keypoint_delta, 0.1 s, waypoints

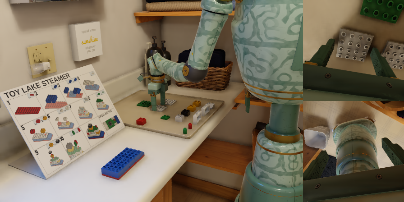R 475 508 1261, 0 100 0, 99 0 12, 110. L 12 498 1330, 0 100 0, 49 -1 87, 75. Base. Camera 522, -2 34 94, 100 5 0

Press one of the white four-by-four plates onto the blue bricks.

R500500500 L500500500500499501500499501 B500500500
